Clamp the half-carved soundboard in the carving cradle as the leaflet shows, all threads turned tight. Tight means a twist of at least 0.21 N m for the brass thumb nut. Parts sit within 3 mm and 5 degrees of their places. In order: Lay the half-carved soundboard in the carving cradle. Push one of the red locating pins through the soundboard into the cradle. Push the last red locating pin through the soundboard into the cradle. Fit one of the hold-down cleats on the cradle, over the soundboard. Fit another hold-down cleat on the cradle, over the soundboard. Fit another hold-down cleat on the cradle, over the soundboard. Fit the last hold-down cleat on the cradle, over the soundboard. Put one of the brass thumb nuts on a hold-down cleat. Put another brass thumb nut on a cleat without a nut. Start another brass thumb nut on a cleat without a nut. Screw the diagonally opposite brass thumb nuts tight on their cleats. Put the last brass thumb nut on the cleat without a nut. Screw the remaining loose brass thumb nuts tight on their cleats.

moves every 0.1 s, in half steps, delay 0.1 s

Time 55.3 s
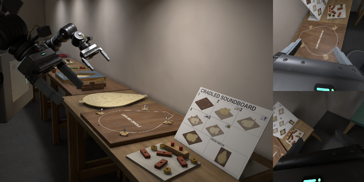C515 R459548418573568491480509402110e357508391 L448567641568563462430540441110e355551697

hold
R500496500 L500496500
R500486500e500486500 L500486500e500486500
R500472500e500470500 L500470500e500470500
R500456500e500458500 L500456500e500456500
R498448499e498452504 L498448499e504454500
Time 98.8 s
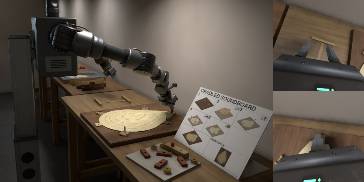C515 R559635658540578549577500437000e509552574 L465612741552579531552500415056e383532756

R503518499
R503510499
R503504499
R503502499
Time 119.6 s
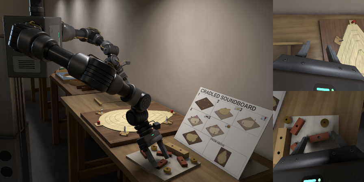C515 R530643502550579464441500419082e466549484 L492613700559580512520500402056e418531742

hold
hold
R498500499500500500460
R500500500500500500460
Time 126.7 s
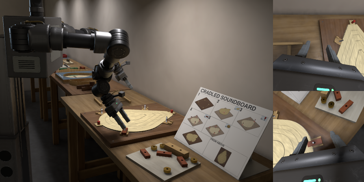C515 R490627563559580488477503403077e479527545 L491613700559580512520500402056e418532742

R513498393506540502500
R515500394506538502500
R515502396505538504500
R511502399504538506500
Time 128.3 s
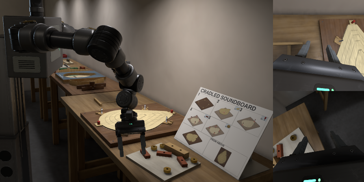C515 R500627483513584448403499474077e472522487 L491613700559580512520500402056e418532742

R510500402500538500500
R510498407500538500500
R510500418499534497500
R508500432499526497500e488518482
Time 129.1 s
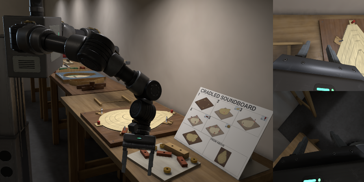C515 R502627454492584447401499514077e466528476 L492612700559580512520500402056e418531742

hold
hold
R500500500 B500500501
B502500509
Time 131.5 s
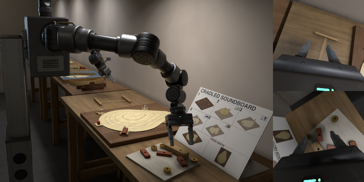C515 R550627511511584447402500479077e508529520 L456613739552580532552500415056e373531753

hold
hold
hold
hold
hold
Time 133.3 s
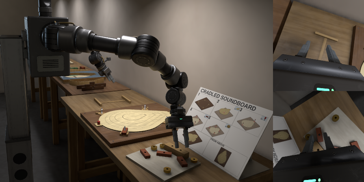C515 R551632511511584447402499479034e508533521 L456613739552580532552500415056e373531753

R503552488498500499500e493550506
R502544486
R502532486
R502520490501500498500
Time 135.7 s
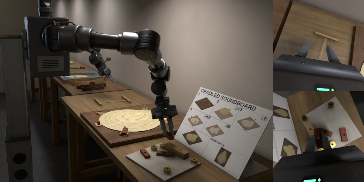C515 R538625535522584450408500460023e510526526 L456613739552580532552500415056e373532753

R477500620500472500500e504486606
R483498621500472500500e498494599
R484498623500472500500e494502595
R484498623502472501500e489500591
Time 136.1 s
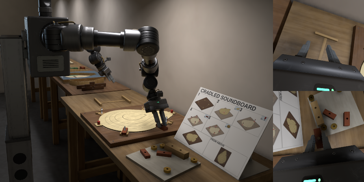C515 R533624558531584455418500443023e510523546 L456613739552580532552500415056e373532753

R483498621502472501500e483494599
R487496622501472498500e475488602
R493496623501474498500e471490598
R503498624500474500500
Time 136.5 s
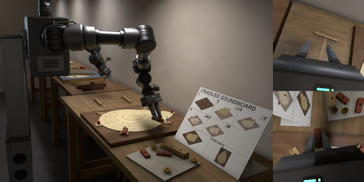C515 R530624583539584462430500428023e507522566 L456613739552580532552500415056e373531753

R511498621500476500500
R519498618500478500500
R522500610502480501500
R520508594503482499500
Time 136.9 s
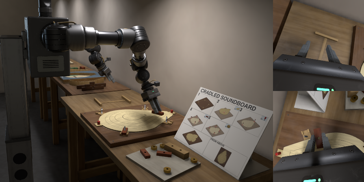C515 R533624607544584468442500418023e500524584 L456613739552580532552500415056e373532753

R515516575501486498500
R509522547501490498500
R506522522e490534513
R503516503
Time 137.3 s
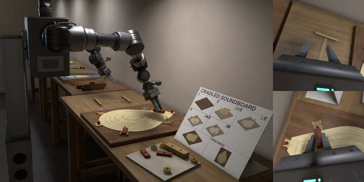C515 R536627621547584473450500414023e494529594 L456613739552580531552500415056e373532753

R502508496500500500500
hold
hold
hold
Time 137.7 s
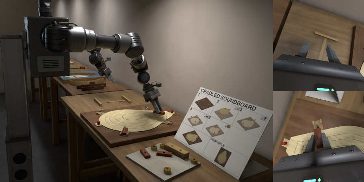C515 R536629621547584473450500413023e493532594 L456613739552580532552500415056e373532753

R506498496
R517500490
R530502480
R537502474500502500500e514514476
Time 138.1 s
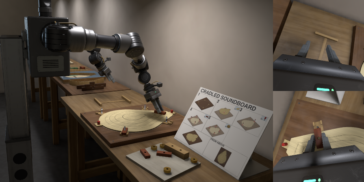C515 R538628620547584473450500413023e494532594 L456613739552580531552500415056e373532753

R538502475
R535502478
R524502484
R515502491
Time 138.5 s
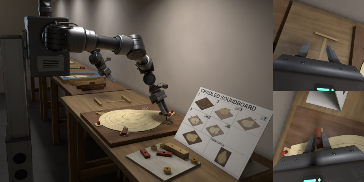C515 R545629615547584472449500414023e496534589 L456613739552580532552500415056e373531753

R506504496
R503506499
R500510500
R500514500
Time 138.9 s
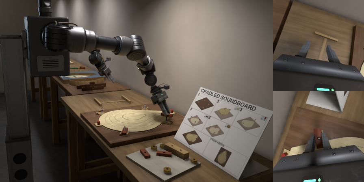C515 R547630614547584472449500414023e497535589 L456613739552580532552500415056e373531753

R500520500e497524497
R498524499e497530497
R499528497
R501528498
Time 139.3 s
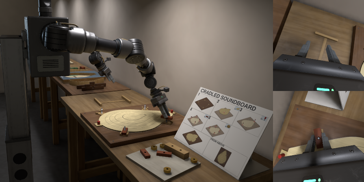C515 R546634614547584473449500414023e496539588 L456613739552580531552500415056e373532753

R501524498
R498518499
R498512499e498516495
R498514499e500518496
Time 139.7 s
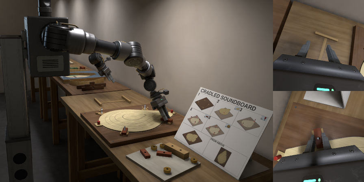C515 R547637614548583472449500414023e495543589 L456612739552580532552500415056e373531753

R501514498e500514494
hold
hold
hold
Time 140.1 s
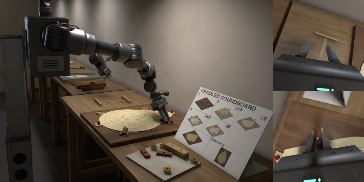C515 R547639614547584472449500414023e494545589 L456613739552580531552500415056e373531753

hold
R498502499500500500516
hold
hold
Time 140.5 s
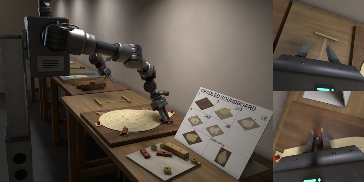C515 R546639614547584473450500414032e495545588 L456613739552580531552500415056e373531753

hold
R500484500
R501462498
R499444482500498500500
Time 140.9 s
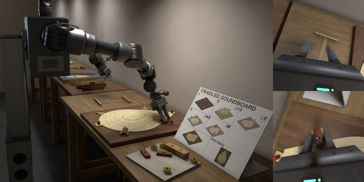C515 R546637614547584473450500414039e495545588 L456613739552580531552500415056e373532753

R492436456500496500500
R487448426500492500500
R484470401499490497500
R481490388499488497500
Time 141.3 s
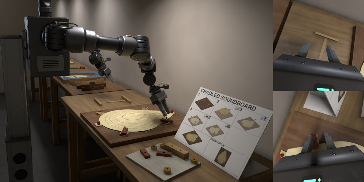C515 R545627604549583475453501412039e503534577 L456613739552580531552500415056e373531753

R480498386499488497500e530474396
R481500388499488497500e523478395
R479500388499488497500
R478500385498488499500
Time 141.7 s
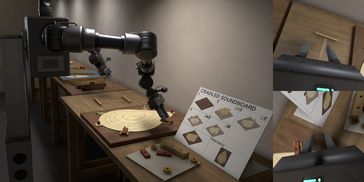C515 R541626582553582479461501408039e509529555 L456613739552580531552500415056e373532753

R480500384497488497500
R480502386497488497500
R479502388499488497500e485504368
R478500390499488497500e470520347
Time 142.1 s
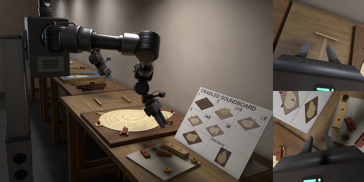C515 R536626556557581483470501405039e509527525 L456613739552580531552500415056e373532753

R479500388499488497500e452526333
R481502388499488497500e433526332
R481506393499490497500e423516345
R483518409499492497500
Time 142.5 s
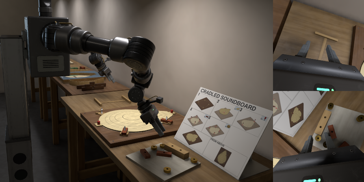C515 R532626537559580486477500403039e501531501 L456613739552580531552500415056e373532753

R489534437499492497500
R495542465e460526451
R499536487e479526478
R499524497e489520491
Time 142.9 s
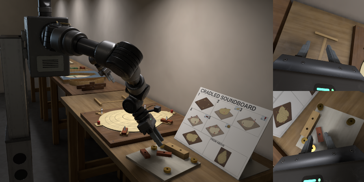C515 R530633525560579488480500402039e489535482 L456612739552580532552500415056e373531753

R500512500
hold
hold
hold
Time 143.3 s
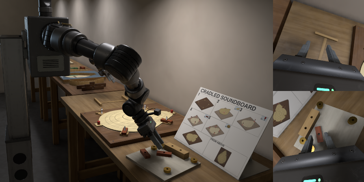C515 R530635525560579488481500402039e488537481 L456613739552580532552500415056e373531753

hold
hold
hold
R505510498
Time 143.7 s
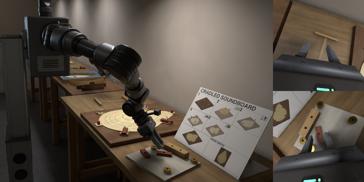C515 R530635525560579488481500402039e488537481 L456613739552580532552500415056e373531753

R512522496
R519530497
R521530496500498500500
R517526496
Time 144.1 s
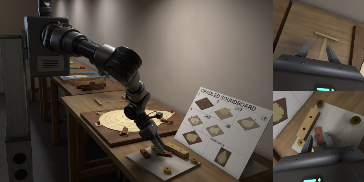C515 R533639525560579488481500402039e489539482 L456613739552580532552500415056e373531753

R512520498
R506510500
hold
hold
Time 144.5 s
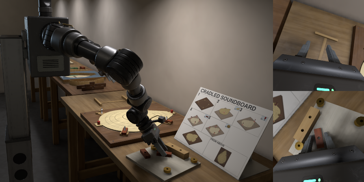C515 R535643524560579489482500402039e489541483 L456613739552580532552500415056e373531753

R498500499500500500461
hold
hold
hold
R500496500
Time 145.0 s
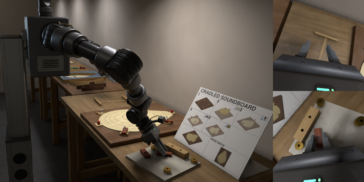C515 R535643524560579489482500402024e489541483 L456613739552580532552500415056e373531753

R500482500
R502460501
R500438506500498500500
R497426518498494499500
